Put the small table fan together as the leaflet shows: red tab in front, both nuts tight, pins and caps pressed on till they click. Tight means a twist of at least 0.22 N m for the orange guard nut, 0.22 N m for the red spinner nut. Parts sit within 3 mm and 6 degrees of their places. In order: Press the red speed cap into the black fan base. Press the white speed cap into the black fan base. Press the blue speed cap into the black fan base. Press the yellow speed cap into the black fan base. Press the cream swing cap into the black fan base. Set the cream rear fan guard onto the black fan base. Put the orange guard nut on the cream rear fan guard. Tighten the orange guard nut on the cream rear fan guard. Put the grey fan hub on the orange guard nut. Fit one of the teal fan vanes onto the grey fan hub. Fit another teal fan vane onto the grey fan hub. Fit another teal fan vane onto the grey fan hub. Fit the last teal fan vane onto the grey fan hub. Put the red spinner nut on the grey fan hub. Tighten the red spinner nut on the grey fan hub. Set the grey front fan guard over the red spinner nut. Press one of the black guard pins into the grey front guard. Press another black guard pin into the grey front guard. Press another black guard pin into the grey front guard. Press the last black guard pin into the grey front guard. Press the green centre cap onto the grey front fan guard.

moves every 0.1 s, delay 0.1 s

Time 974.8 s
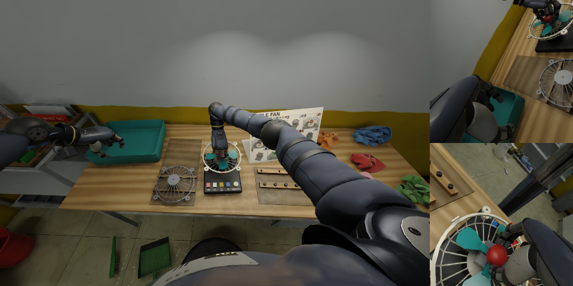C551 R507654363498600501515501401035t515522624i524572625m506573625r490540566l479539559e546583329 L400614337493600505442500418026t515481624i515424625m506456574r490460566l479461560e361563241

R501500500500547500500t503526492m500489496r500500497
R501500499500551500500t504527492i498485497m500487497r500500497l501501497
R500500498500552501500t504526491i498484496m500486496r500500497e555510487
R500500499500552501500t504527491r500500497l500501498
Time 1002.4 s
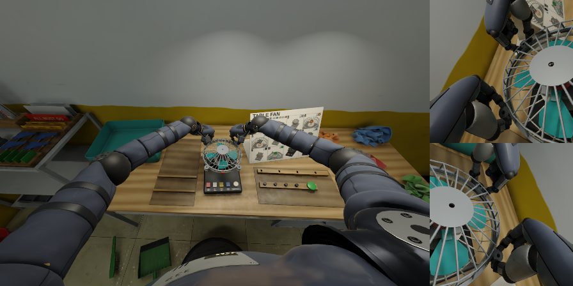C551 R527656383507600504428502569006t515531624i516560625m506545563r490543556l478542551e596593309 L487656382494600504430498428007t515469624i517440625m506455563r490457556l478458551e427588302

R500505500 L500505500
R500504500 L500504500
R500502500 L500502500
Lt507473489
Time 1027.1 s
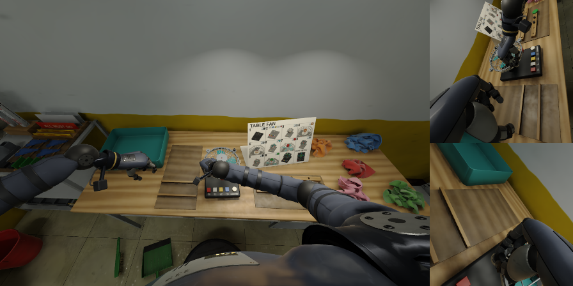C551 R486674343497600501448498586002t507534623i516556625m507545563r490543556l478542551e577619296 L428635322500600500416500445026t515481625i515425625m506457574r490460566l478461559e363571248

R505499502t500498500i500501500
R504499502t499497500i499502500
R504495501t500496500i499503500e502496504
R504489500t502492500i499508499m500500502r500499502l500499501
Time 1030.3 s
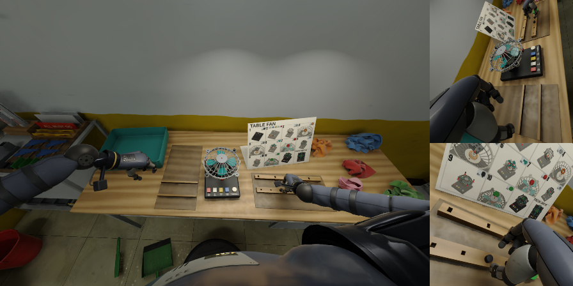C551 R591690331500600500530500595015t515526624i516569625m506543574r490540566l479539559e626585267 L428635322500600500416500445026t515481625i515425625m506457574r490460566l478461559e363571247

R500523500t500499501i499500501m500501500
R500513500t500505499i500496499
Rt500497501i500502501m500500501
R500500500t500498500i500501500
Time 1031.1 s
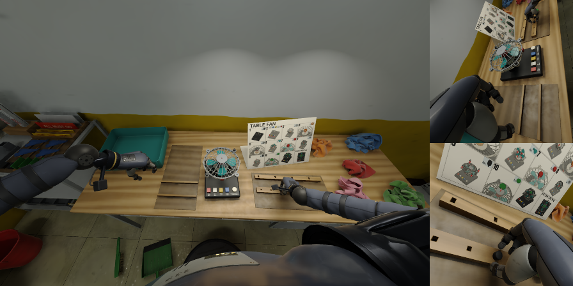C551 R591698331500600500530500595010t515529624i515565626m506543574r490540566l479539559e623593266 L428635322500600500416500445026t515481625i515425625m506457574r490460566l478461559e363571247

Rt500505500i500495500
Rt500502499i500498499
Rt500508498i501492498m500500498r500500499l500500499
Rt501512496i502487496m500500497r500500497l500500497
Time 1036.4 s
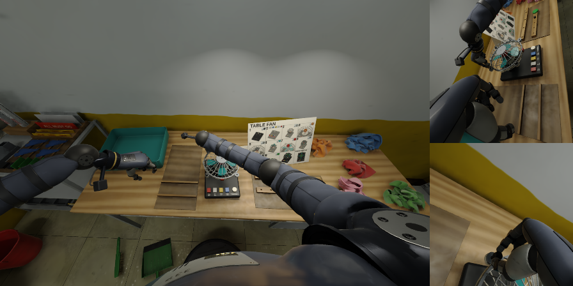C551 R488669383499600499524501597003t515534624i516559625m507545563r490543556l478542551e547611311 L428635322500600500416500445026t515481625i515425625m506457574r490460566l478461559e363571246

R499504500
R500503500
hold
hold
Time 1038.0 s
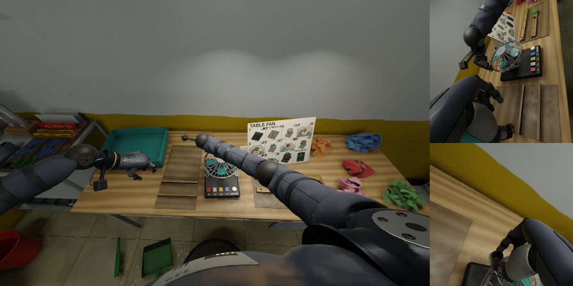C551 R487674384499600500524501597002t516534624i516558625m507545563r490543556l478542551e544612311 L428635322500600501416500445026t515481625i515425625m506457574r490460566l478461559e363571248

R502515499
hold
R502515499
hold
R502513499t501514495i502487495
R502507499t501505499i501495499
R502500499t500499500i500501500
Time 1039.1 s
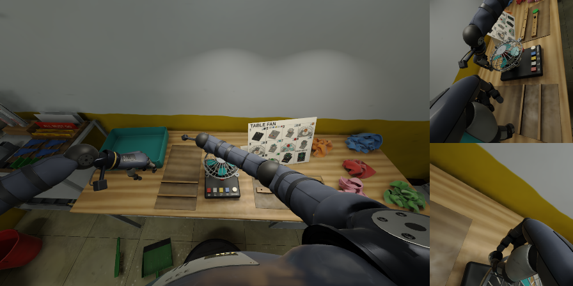C551 R488672383499600498524502597008t516530624i516562625m507545563r490543556l478542551e546612310 L428635322500600500416500445026t515481625i515425625m506457574r490460566l478461559e363571246

R502478499i499508500m500499507l500499503
R505470498t500495500m500499505r500498507l501498506
R518468493500501500500i500503501e526497504
R531471486500503500500m500499504r500500503l500500503
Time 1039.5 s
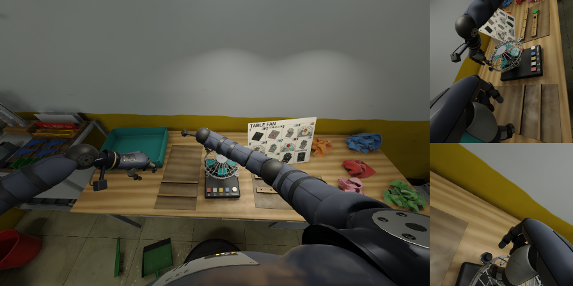C551 R489663382499600499524502597019t515523624i515570625m507544569r490541561l478540555e549611311 L428635322500600500416500445026t515481625i515425625m506457574r490460566l478461559e363571246

R545480480500504500500r500500502l500500502
R553487476499504500500r500500502l500500502
R557491475499505500500m500500502l501499502
R557492475499505500500r500500502e554498480
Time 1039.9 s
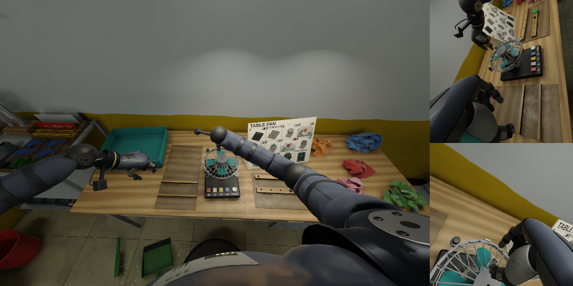C551 R508654373499600499530501595019t515523624i515571626m507543572r490541564l478540558e567612308 L428635322500600500416500445026t515481625i515425625m506457574r490460566l478461559e363571247

R557494475499506500500m500501502r500499501e552494478
R557496475500508500500r500499501e549492475
R557500474500510499500e546491473
R557502474499511499500e543489472
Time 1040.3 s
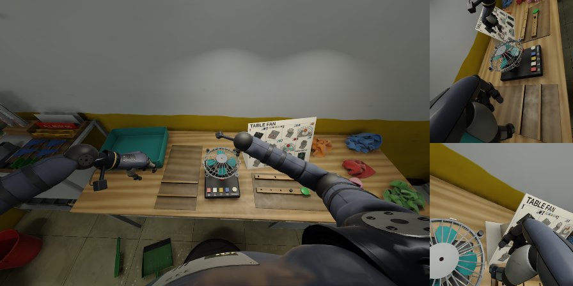C551 R536652361499600499541501591019t515523624i515571626m507543574r490540566l479539559e594610295 L428635322500600500416500445026t515481625i515425625m506457574r490460566l478461559e363571246

R556505475499513500500e539487471
R555509476500516500500e536485471
R555513476500518499500e531485472
R554516476500520499500e527484474
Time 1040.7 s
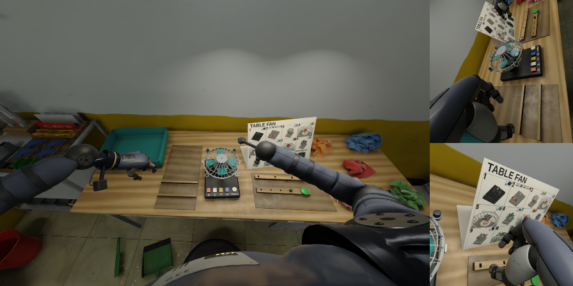C551 R557655352499600500558501582019t515523624i515571626m507543574r490540566l479539559e607605285 L428635322500600500416500445026t515481625i515425625m506457574r490460566l478461559e363571247

R553519476499522500500
R553521476499523500500
R553523476500523499500
R552523477500524499500
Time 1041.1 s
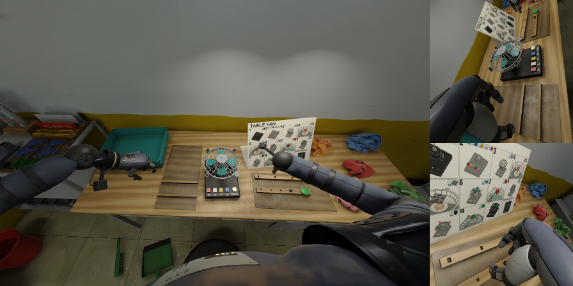C551 R582664341498600500583501555019t515523624i515571626m507543574r490540566l479539559e619597272 L428635322500600500416500445026t515481625i515425625m506457574r490460566l478461559e363571247

R550524478500524499500
R547525479499522499500
R537530483499517499500e502500491
R525533489500511499500e496508495
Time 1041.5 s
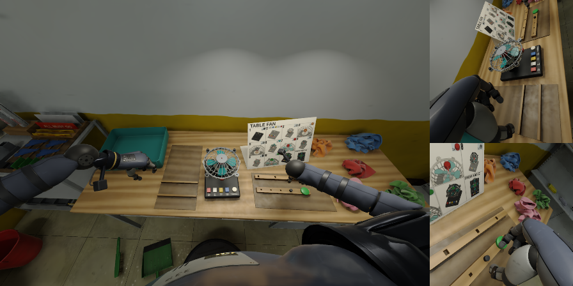C551 R600674333499600500596501529019t515523624i515571626m507543574r490540566l479539559e622595267 L428635322500600500416500445026t515481625i515425625m506457574r490460566l478461559e363571247

R511532494500506499500
R503527498
R500515500
hold
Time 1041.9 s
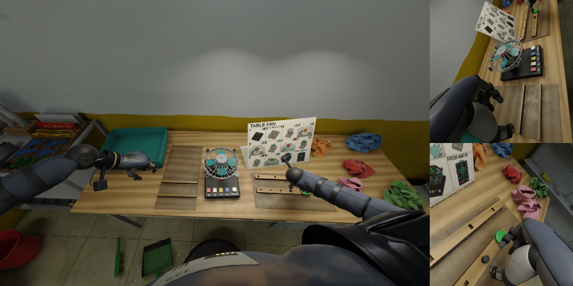C551 R605687330500600500598500522019t515523624i515571626m507543574r490540566l479539559e619600265 L428635322500600500416500445026t515481625i515425625m506457574r490460566l478461559e363571246

hold
R500512500t500502501i500498500
R500524500t500504500i501494499
R499527500t500502500i500498499
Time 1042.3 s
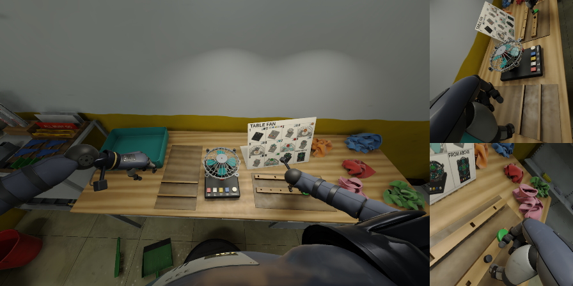C551 R605690331500600500598500522018t515524624i515570626m507543574r490540566l479539559e618602265 L428635322500600500416500445026t515481625i515425625m506457574r490460566l478461559e363571247

R499522501501500500500
R499513500i499502500
R500504500
hold
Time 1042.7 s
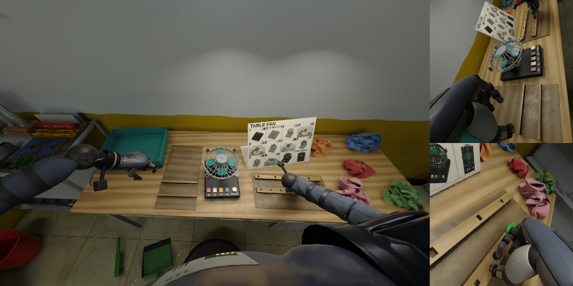C551 R605698331500600500598500522016t515525624i515568625m507544574r490540566l479539559e613607265 L428635322500600500416500445026t515481625i515425625m506457574r490460566l478461559e363571246

R500500500
Rt499503500i500497500
Rt500509500i501490500
Rt500504500i501497500
Ri500499500
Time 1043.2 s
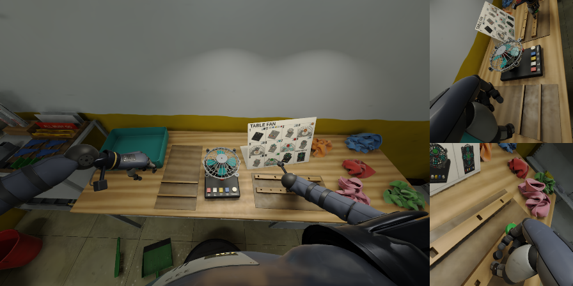C551 R605698331500600500598500522009t515530624i515564625m507543574r490540566l479539559e613607265 L428635322500600500416500445026t515481625i515425625m506457574r490460566l478461559e363571246

Rt500503500i500496500
Rt500503500i500497500
Rt500504500i500496500
Rt500502499i500498499
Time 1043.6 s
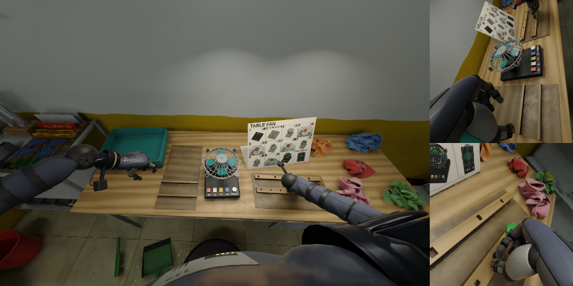C551 R605698331500600501598500522005t515533624i516562625m507544574r490540566l479539559e613607265 L428635322500600500416500445026t515481625i515425625m506457574r490460566l478461559e363571247

Rt500507498i501492498m500500498r500501498l500500498
Rt501511496i502487495m500500497r500500497
Rt501512496m500500497l501500497
Rt501512496i502487495m500500497r500500497
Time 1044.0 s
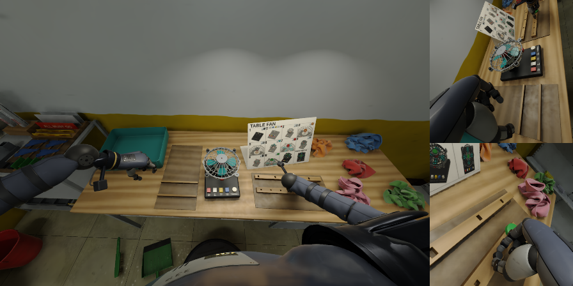C551 R605698331500600500598500522002t515534624i516560625m507544572r490540564l479539558e613607265 L428635322500600500416500445026t515481625i515425625m506457574r490460566l478461559e363571247

Ri502488496m500500497r500500497l501501497
Rm500500497
R500499500m500500497r500500497l500500498
R500496500m500500497l500500498
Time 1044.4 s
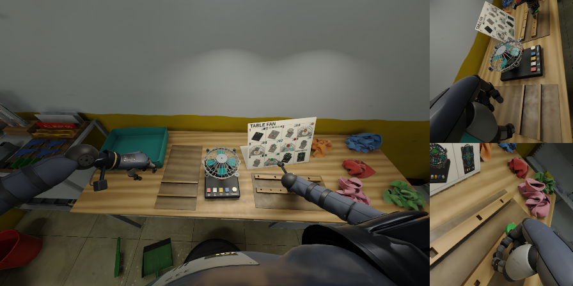C551 R605698331500600501598500522002t515535623i516560625m507544568r491540560l479540554e613607265 L428635322500600500416500445026t515481625i515425625m506457574r490460566l478461559e363571247

R500493500
R500489500m500500497r500501498l500501498
R500486499
R500484499
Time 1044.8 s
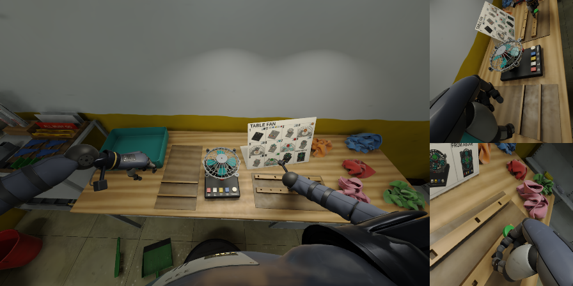C551 R605694331500600501598500522002t515534623i516560625m507544565r491541558l479540552e615605265 L428635322500600500416500445026t515481625i515425625m506457574r490460566l478461559e363571247

R501484500m500501498r499501498l500501499e509488502
R501486500
R500489500
R500494500
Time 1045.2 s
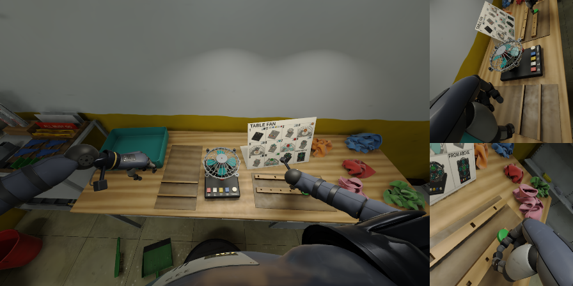C551 R605688331500600501598500522003t515534623i516560625m507545563r490542556l478541551e618601265 L428635322500600500416500445026t515481625i515425625m506457574r490460566l478461559e363571247

Rr500502499
hold
hold
R490488501500497500500
R479477503500493500500
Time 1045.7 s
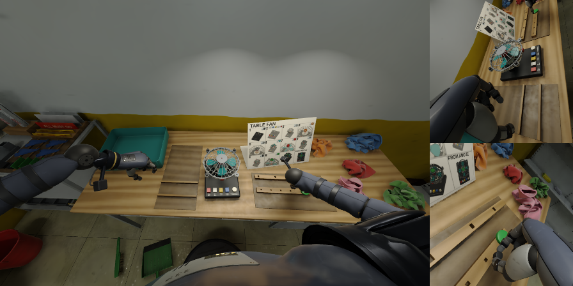C551 R605687331500600501598500522003t515534623i516560625m507545563r490543556l478541551e618601265 L428635322500600500416500445026t515481625i515425625m506457574r490460566l478461559e363571247

R465473506500489500500
R454474508500486500500
R447474508500484500500
R446475508499483500500e488511515
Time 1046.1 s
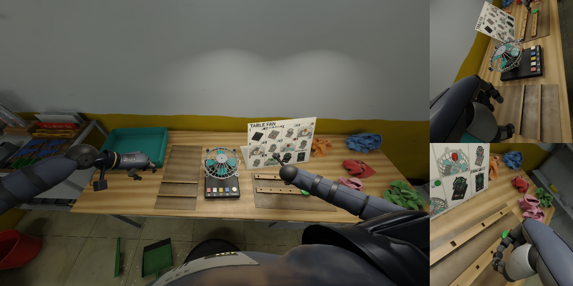C551 R588675333500600501592500539003t515534623i516560625m507545563r490543556l478541551e617602268 L428635322500600500416500445026t515481625i515425625m506457574r490460566l478461559e363571247

R445477509499483500500e485513518
R445480509500483501500
R444482509500483501500
R443484509500482500500
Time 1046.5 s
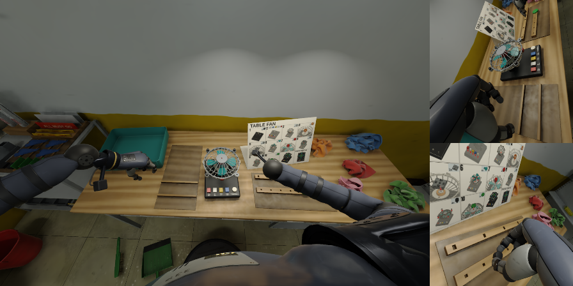C551 R568667336500600500581500558003t515534623i516560625m507545563r490543556l478541551e611606274 L428635322500600500416500445026t515481625i515425625m506457574r490460566l478461559e363571246

R442487509500482500500
R442490509500482500500e470515523
R443493509500482500500e469512523
R448498508500484501500e470510519
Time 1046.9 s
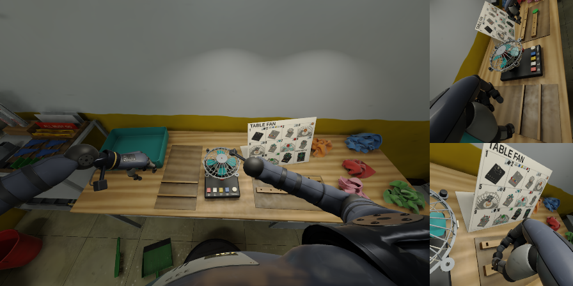C551 R540660341500600500561500579003t515534623i516560625m507545563r490543556l478541551e595615286 L428635322500600500416500445026t515481625i515425625m506457574r490460566l478461559e363571247

R466510505500489501500e480508509
R485519502
R496515500
hold
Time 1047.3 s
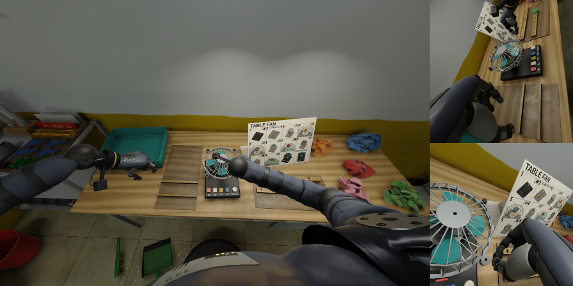C551 R528664343500600499550500587003t515534623i516560625m507545563r490543556l478541551e590618288 L428635322500600500416500445026t515481625i515425625m506457574r490460566l478461559e364571246

hold
R501500500
R500501500
R500506500501500502500
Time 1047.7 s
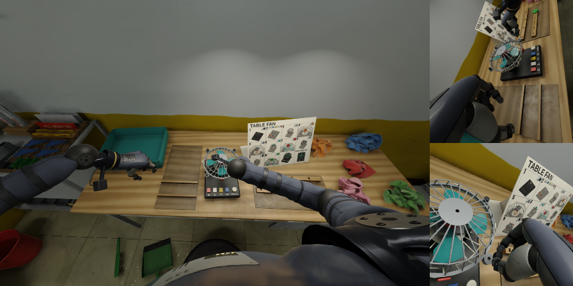C551 R527666343500600500550501587003t515534623i516560625m507545563r490543556l478541551e589618287 L428635322500600500416500445026t515481625i515425625m506457574r490460566l478461559e363571247

R501511501501499504500
R501511501
R501507500500500501500
R499505499
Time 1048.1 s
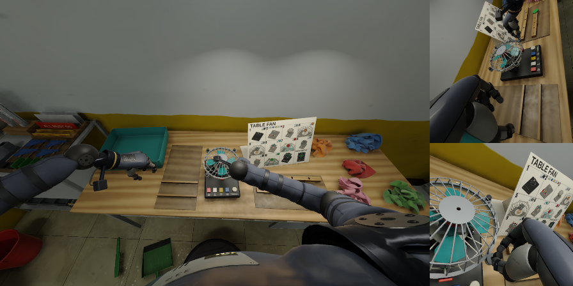C551 R527669343496600500549502587003t515534623i516560625m507545563r490543556l478541551e590618286 L428635322500600500416500445026t515481625i515425625m506457574r490460566l478461559e363571247

R499505499
hold
R501504499
hold
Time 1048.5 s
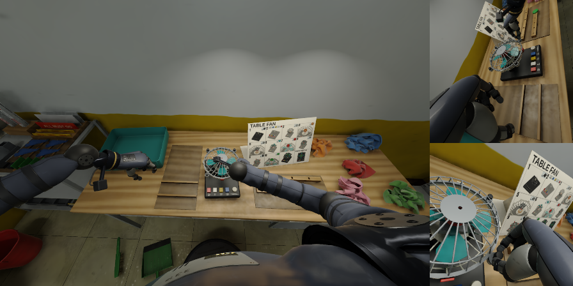C551 R527670343496600501549501587003t515535623i516560625m507545563r490543556l478541551e590619286 L428635322500600500416500445026t515481625i515425625m506457574r490460566l478461559e363571247

hold
R501500499
R501496499
R500493500
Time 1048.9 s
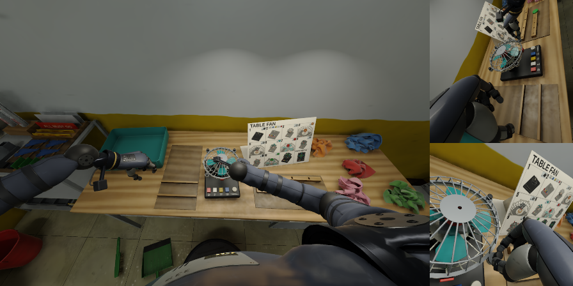C551 R527670343496600501549501587003t515535623i516560625m507545563r490543556l478541551e590619286 L428635322500600500416500445026t515481625i515425625m506457574r490460566l478461559e363571247

R500491501
hold
hold
hold
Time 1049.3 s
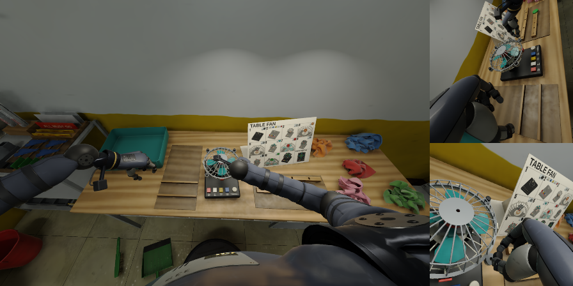C551 R527667343496600501549502587003t515535623i516560625m507545563r490543556l478541551e590618286 L428635322500600500416500445026t515481625i515425625m506457574r490460566l478461559e363571247

hold
R500504500500500501500
R500506499
R500506499
R500505500
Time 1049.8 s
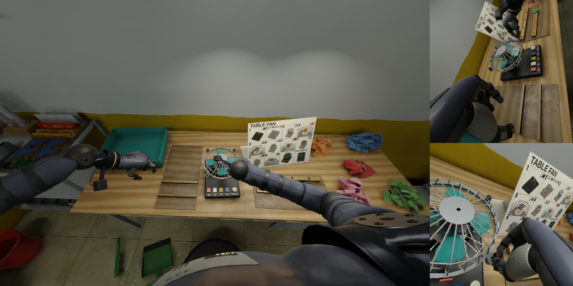C551 R528669343495600500549502587003t515535623i516560625m507545563r490543556l478541551e591618285 L428635322500600500416500445026t515481625i515425625m506457574r490460566l478461559e363571246

R500506500
R500505499
R500503499
hold
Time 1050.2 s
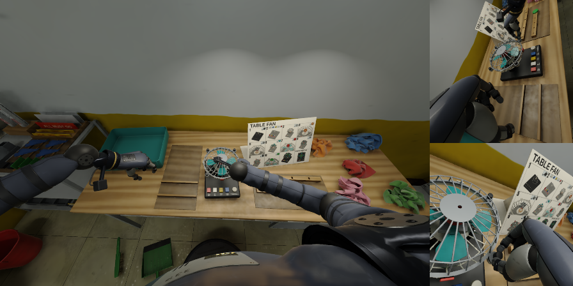C551 R527670343495600501549502587003t515535623i516560625m507545563r490543556l478541551e590619285 L428635322500600500416500445026t515481625i515425625m506457574r490460566l478461559e363571247

R500502500
hold
Rt502514496i502485495
R501503500t503517495i503483494
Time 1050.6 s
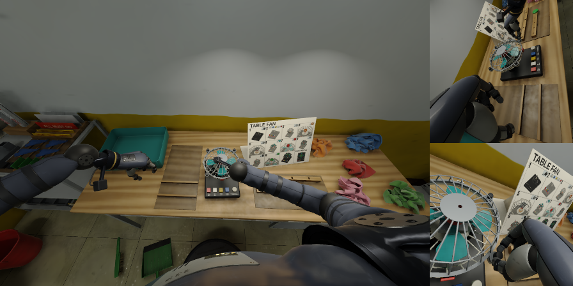C551 R527671343495600501549502587003t515535623i516560625m507545563r490543556l478541551e590619285 L428635322500600500416500445026t515481625i515425625m506457574r490460566l478461559e363571247

R501504500t503517494
R500505500i503482493
R500506500t502517494
R501508499e501499501
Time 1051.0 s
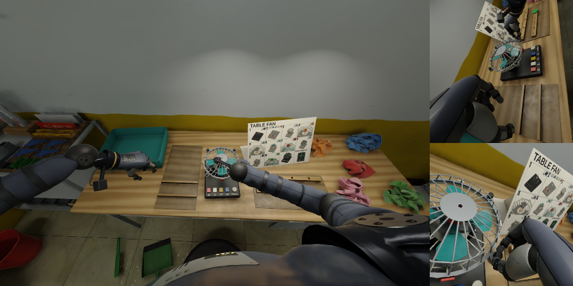C551 R527671343495600501549502587002t516535624i516559625m507545563r490543556l478541551e590619285 L428635322500600500416500445026t515481625i515425625m506457574r490460566l478461559e363571247

R501510499
R501512500
R501511500
R501513499
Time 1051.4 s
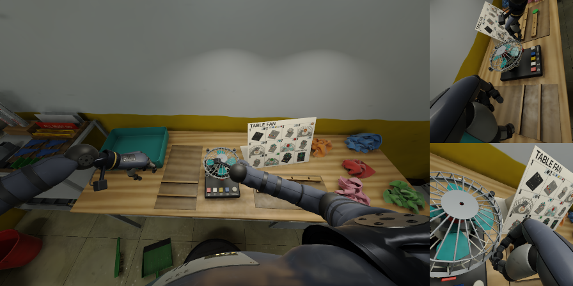C551 R527673344495600501549501587002t516535624i516559625m507545563r490543556l478541551e590619286 L428635322500600500416500445026t515481625i515425625m506457574r490460566l478461559e363571247

R501515500
R501516500
R501516499
hold
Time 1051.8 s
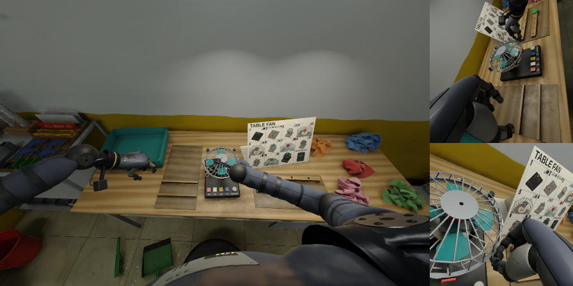C551 R527674345495600503550500587003t516534624i516558624m507545563r490543556l478541551e590619286 L428635322500600501416500445026t515481625i515425625m506457574r490460566l478461559e363571248

hold
R500507499t500510497i501492497
R501500499t500501500i500500501
R501500499t500498500i500501500
R501499499t500497500i500502500
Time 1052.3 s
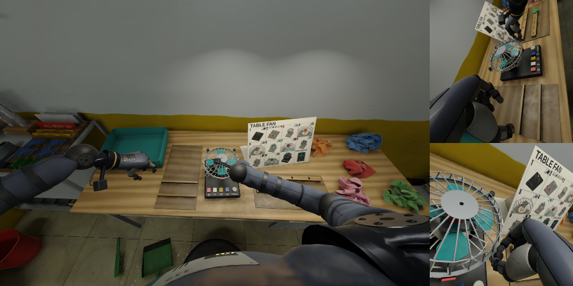C551 R527673343495600501549502587005t516532624i516560625m507545563r490543556l478541551e590619284 L428635322500600500416500445026t515481625i515425625m506457574r490460566l478461559e363571246

R500495499t500496500i500503499
R502489499t500492500i500508500m500500502r500499502l500499502
R508482499t499492500i499510500m500500504r500496503l501497503
R518478498i499507501m499500506r500499505l500498505
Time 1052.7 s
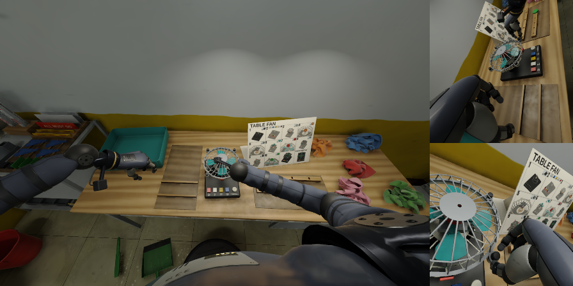C551 R528670343495600501549502587013t516527624i516565624m507545564r490543557l478541552e590619285 L428635322500600500416500445026t515481625i515425625m506457574r490460566l478461559e363571247

R536487495500501500500m499500506r500499503l500499503e533480493
R553499493500501499500i500501501m499500506r500500506l500500502
R562505492m500500502r500499505l501500502
R563506491499501500500m500500502
